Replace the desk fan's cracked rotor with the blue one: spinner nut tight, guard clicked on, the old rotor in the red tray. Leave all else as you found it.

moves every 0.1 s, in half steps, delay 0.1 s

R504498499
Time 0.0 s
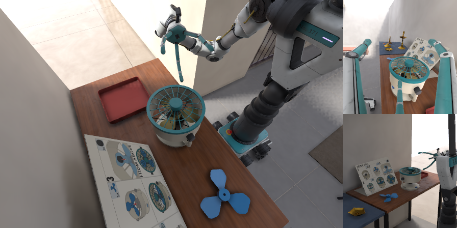C557 R517594362519507402410542486175t500404700i583548700m417548700e569647450

R504492499
R504478501e499484498
R504460501e499466498
R504444501499500503500e497452499
R504436499e494446500
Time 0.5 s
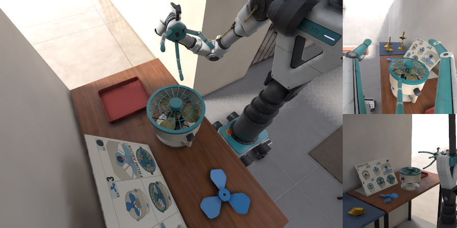C557 R517589362519507402410542486175t500404700i583548700m417548700e568642449

R502438499e494446502
R502444499e496446501
R504448499e501448502
R504450499e501448502
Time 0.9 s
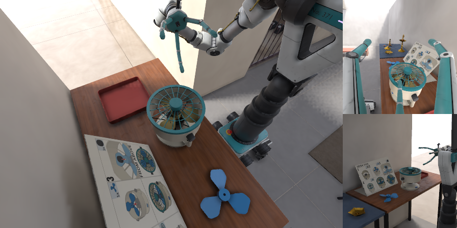C557 R517579362519507402410541485175t500404700i583548700m417548700e567633450

R501452497e503450503
R501454497502500499500e503450503
R501460497e508450504
R502474499e511462502
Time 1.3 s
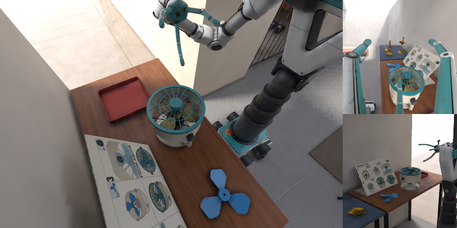C557 R517571362519507402410541485175t500404700i583548700m417548700e568624450

Re510480503
hold
hold
hold
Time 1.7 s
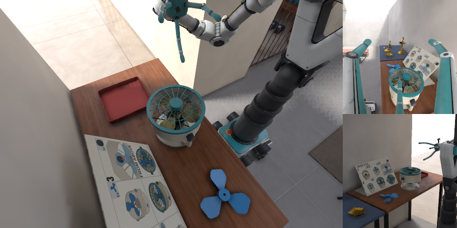C557 R517569362519507402410542486175t500404700i583548700m417548700e569622450

hold
R505496496
R507500491504500501500t500506500i495497500m505497500
R513504483511498500500t500512500i490494500m510494500
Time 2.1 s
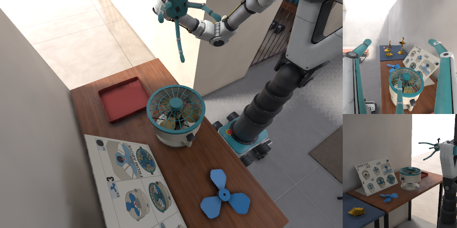C557 R517569362519507402410541486175t500404700i583548700m417548700e569622450

R519512470521496499500t500511500i490494500m510494500
R525518459528496501500t500511500i491495500m509495500
R528524454537498502500t500511500i490495500m510495500
R529528451541500502500t500511500i491495500m509495500
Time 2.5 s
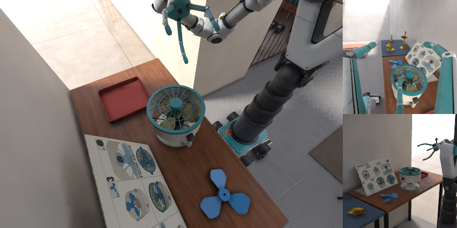C557 R521573356521523405410543490142t500423700i567539700m433539700e564617454

R524530455544504503500t500511500i491495500m509495500
R520534461544508505500t500511500i491494500m509494500
R514532467543512508500t500511500i491494500m509494500
R509530473541516508500t500511500i490494500m510494500
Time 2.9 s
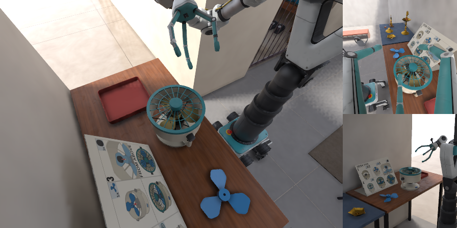C557 R524581349517548414409542506113t500438700i555531700m445531700e553607460

R501528480539520509500t500511500i490495500m510495500
R497526486536522510500t500511500i490495500m510495500
R490522491534526511500t500512500i490494500m510494500
R487518494533528514500t500500499i497498500m503498500
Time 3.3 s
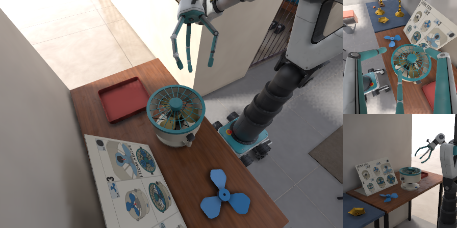C557 R522588347503567426409533526083t500453700i542524700m458524700e544596464

R480512499529532515500t500511498i486492498m514492498
R477508502525532516500t500503500i498499500m502499500
R479502506521532516500t500501501i498499500m502499500
R479498508516530515500t500499501
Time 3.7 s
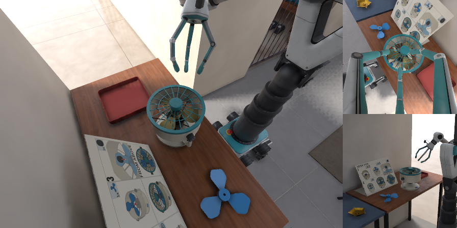C557 R517591348486577438413521545069t500459699i535520699m465520699e537589464

R483494506510524511500t500501500
R487494505507518508500
R494496502504510505500
hold
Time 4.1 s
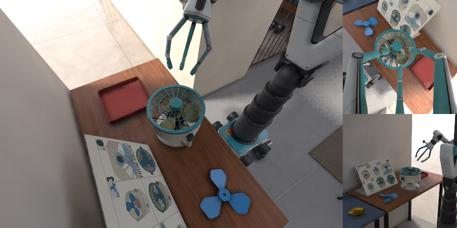C557 R513590350473579446420512558070t500459699i536521699m464521699e531584461

hold
R504496499
hold
R503498497502500499500
R500500489509506490500t500505499i494496499m506496499
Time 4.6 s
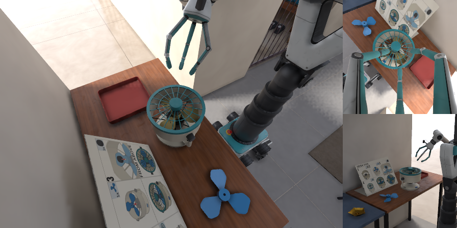C557 R512590350472579446420511559070t500459699i536521699m464521699e531584461

R498504477517510483500t500501500i499499500m501499500e452486437
R493508462524514478500e433474416
R491516452528516477500e432466407
R490522444530516476500e437458408
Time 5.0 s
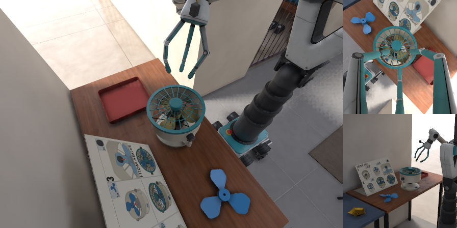C557 R512592347477587457425513565067t500460699i534520699m466520699e523582451

R489530440528518477500e447454413
R489538440529518479500e456456420
R488546445529518481500e463458426
R490552450529518481500e468456435
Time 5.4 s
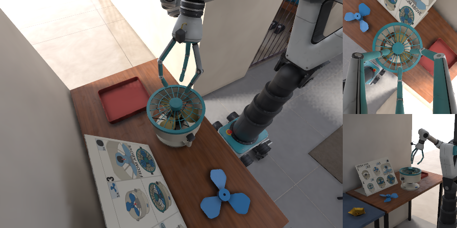C557 R509600337488597477436510576067t500460699i535520699m465520699e511573430

R491556458527518482500e474460441
R494556470528520483500e481466447
R497550480527518486500e486472450
R500538489520512491500e492480471
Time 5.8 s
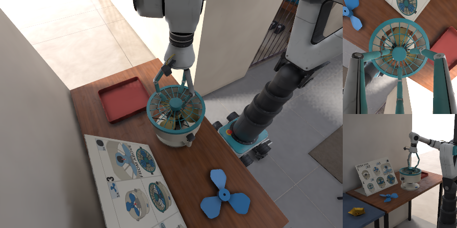C557 R508610332496600494444503583067t500460699i535520699m465520699e507567421

R501528496e495486493
hold
R503506501
hold
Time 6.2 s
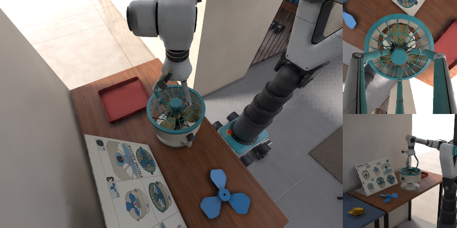C557 R508615332500600500448499585067t500460699i535520699m465520699e506564417

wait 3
R506496498
hold
hold
R504496499
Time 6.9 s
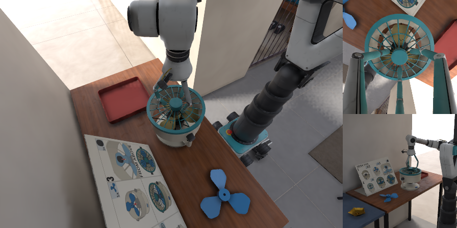C557 R509615332499600500448499585067t500460699i535520699m465520699e506564417

hold
hold
R504494499t500506500i495497500m505497500e498492507
Rt500511500i490495500m510495500e496486508
R502494499t500512500i490494500m510494500
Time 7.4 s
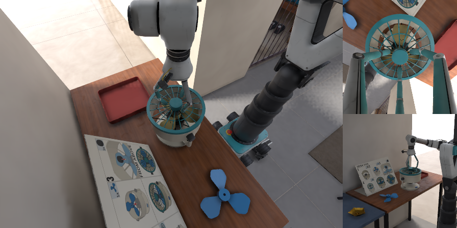C557 R509614331499600500448500585060t500464700i532518699m468518699e506564417

Rt500503499i496498499m504498499
Rt500514496i483490495m517490495
Rt500527492i468481488m531482488
Rt500534488i459476481m537479483
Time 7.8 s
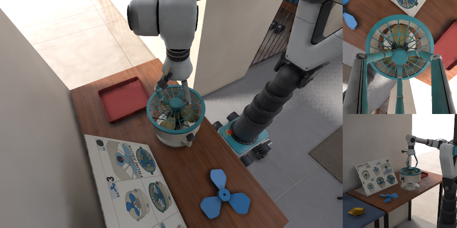C557 R509614331499600500448500585039t500473698i524515699m481511697e505562417

Rm535480484
Ri459475481
hold
R503492501
R503490501e498484507
R503486501e496476512
R503482501e495472510
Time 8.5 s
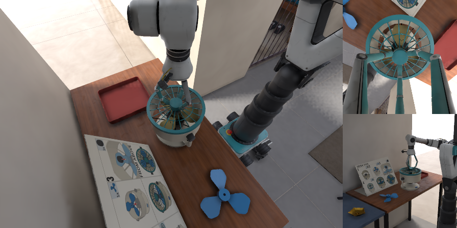C557 R509613331499600500448499585039t500473698i524515699m480512698e505560417

R503484501e496476506
R502486499i460473481e496476506
R502484499e496476506
R504478499e496474506
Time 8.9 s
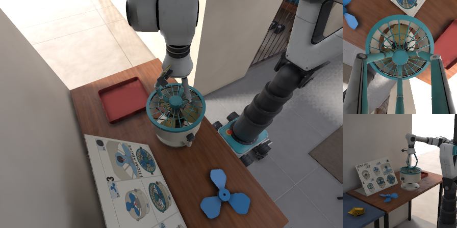C557 R508611332499600500448499585039t500474698i524515699m480512698e504557418

R504476499e498480505
R504476499
hold
R504490499
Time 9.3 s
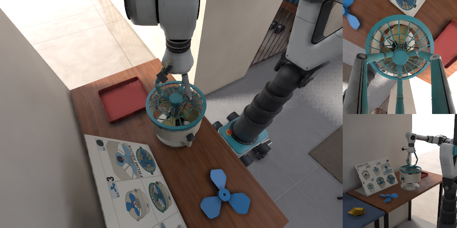C557 R509608331499600500448499585039t500474698i524515699m480512698e504553418

Rt500530490i461472481m536480483
hold
hold
R503482503500508500500e498480507
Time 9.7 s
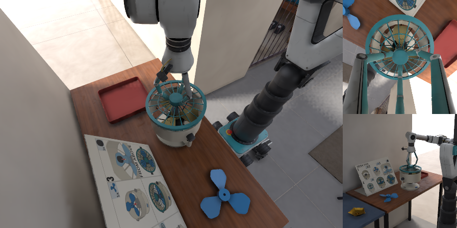C557 R509607331499600500448500585039t500473698i525514699m481512697e504553418

R503466509500516500500e497464516
R505450530500528500500e500458534
R507448555500536500500
R505454585500542500500
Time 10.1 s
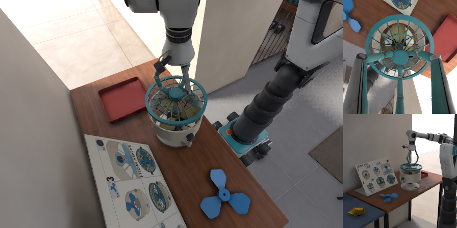C557 R509602334499600500458500591039t500473698i525514699m481512697e503548420

R503468607500544500500
R499484621500544500500
R498502624502544499500
R498514624501544497500i460473481m534479483
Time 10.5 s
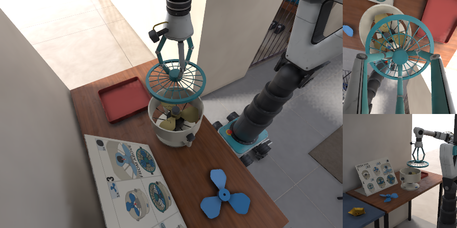C557 R509597353499600500483500599039t500473698i525514699m481512697e507545437

R499524621501544497500
R501530619500544500500
R502538616502544499500
R500552611502544499500
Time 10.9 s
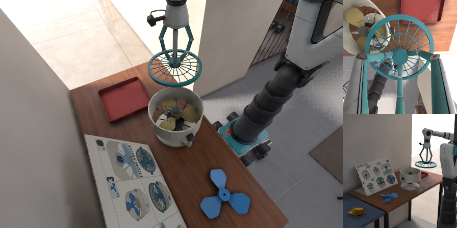C557 R508603378500600500514500599039t500473698i525514699m481512697e520545464

R498568601502542499500
R491586582503542501500
R486600560503544501500
R480610539500544500500
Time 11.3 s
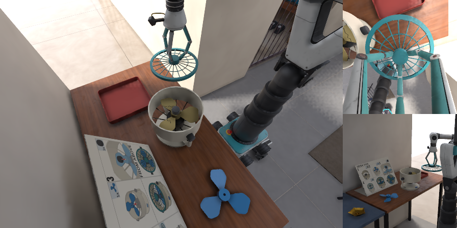C557 R507615392500600500536500593039t500473698i525514699m481512697e530545476

R476616522500544500500
R476616509501544502500
R475612501501544502500
R480600497501542502500
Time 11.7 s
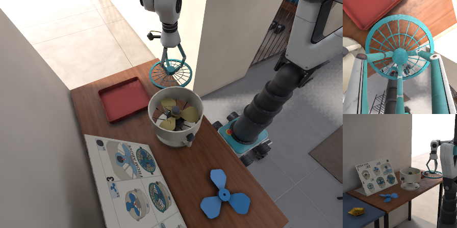C557 R503636396501600501560499580039t500473698i525514699m481512697e533548478

R485584495501542502500
R492564496499536503500
R497546497499528503500
R501530497
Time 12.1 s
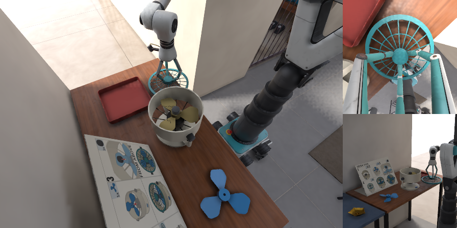C557 R500652396500600501579499562039t500473698i525514699m481512697e530553475

R504518499500506500500
R504508499500502500500
hold
R502498499
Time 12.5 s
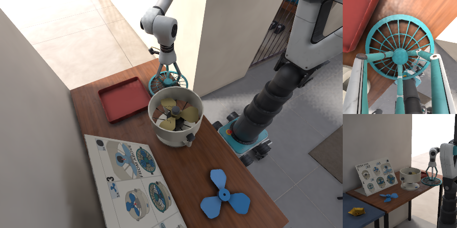C557 R500655396500600501580499559039t500473698i525514699m481512697e530554474

Rt501530490i460472480
hold
Rt501523494i469478487m526484489
Rt500508498i489492497m509494497
R502496499t500499500i501500500m500501500
R502494499i501501500m499501500
Rt500499500i501501500m499501500
R504492499t500499500i501501500m498501500
R504488499t500494500i504502500m493503500
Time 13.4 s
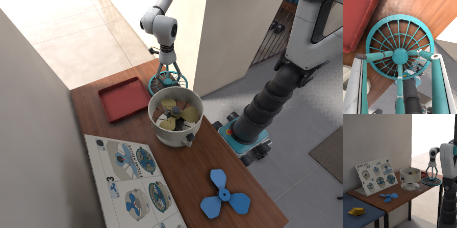C557 R500654396500600501580499559044t500471698i527516699m479513698e530554474

R504480499t500492500i505503500m491505501
R504470499498502501500t500495501m492504501
R505452496489510504500t500498501m496502501
R507436491478520510500m498501501
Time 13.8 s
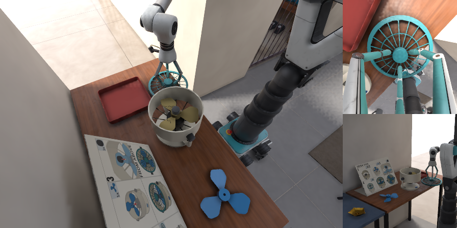C557 R500651396500600500581500559060t500463699i532519699m469518699e531552476

R513428483470528511500i500500501
R518428474467530510500
R519432465465530509500
R519436459465530509500
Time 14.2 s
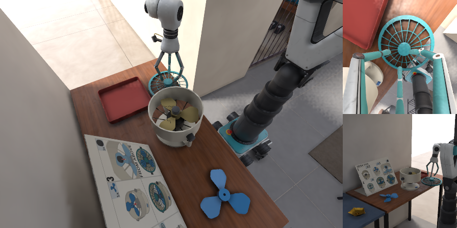C557 R501640392493599485588513546061t500463699i532519700m468519699e538547482

R520440456464530507500
R522442454463528505500
R523444451463528503500
R523444451461526504500
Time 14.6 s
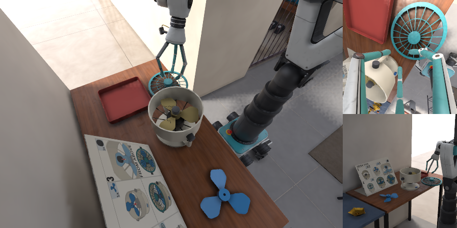C557 R503628382483592465594526523061t500463699i532519700m468519699e546539489

R524446449460526502500
R523448447461526499500
R522450443469530492500
R521450441479532482500
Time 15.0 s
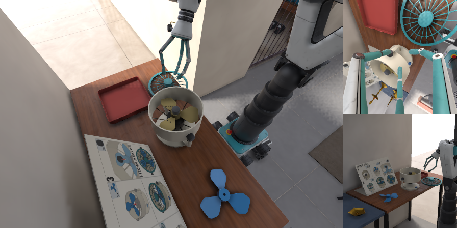C557 R506619374476583450596529503061t500463699i532519700m468519699e550536491

R522452437485534478500
R520454433489534474500
R520458431489536476500
R519462429489536476500
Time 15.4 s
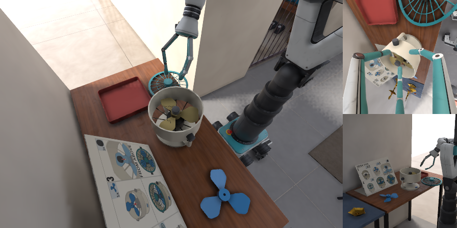C557 R509611363475580445597517481061t500463699i532519700m468519699e545540488

R520466427489536476500e436524447
R520470427489536474500
R517476430489536476500
R516482439489536476500
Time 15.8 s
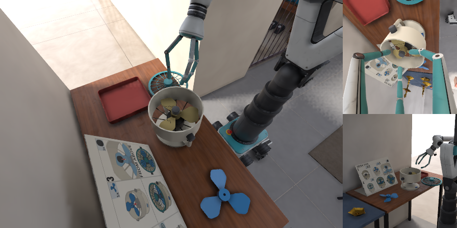C557 R512605349475580446590499456061t500463699i532519700m468519699e529546475

R512486451489536476500
R510488464489534476500
R507492478492524484500
hold
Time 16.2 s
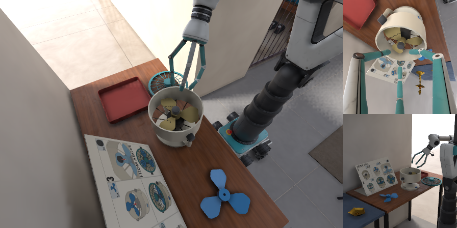C557 R513603341475580446579485441061t500463699i532519700m468519699e524549468

hold
hold
hold
R498502490512506491500t500504500i495497500m504497500
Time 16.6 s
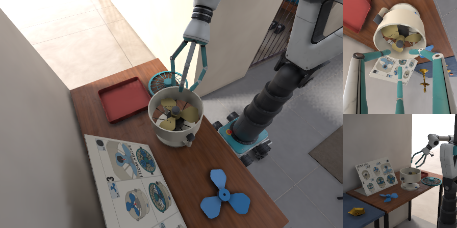C557 R514602340475580445575481437061t500463699i532519700m468519699e523549467

R493506481524510483500
R486512467532514476500t500504500i495497500m504498500
R481522460535514474500t500504500m504498500
R482532457536516476500t500508498i489494497m510494497
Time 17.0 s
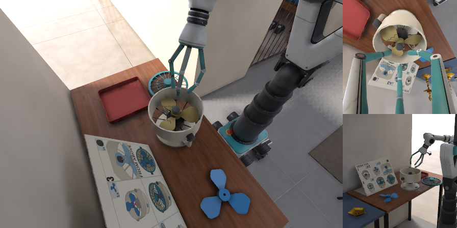C557 R512605337481589458569482430051t500468699i527516700m472516700e516551457

R482544457537516478500t500501500i499499500m502499500
R484552463537516480500t500499501
R487558471537516480500
R492556477538516482500
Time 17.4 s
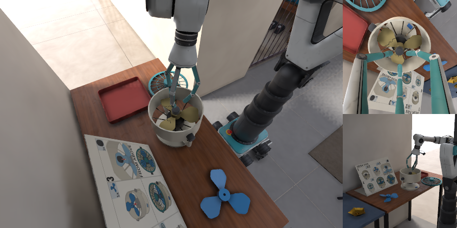C557 R509613332492598480560489421045t500470699i524514700m476514699e507554436

R495552485534516483500
R498540490524512489500
R501528496
R503514501
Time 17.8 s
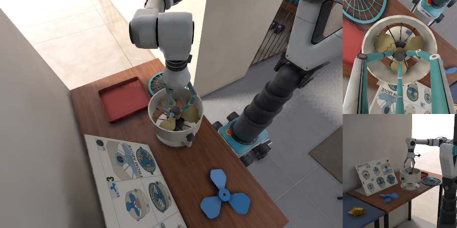C557 R508623330501600499552499415045t500470700i525514700m475514699e505557420

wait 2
R504498499
hold
Rt500503500i497498500m502499500
Rt500509500i492496500m507496500
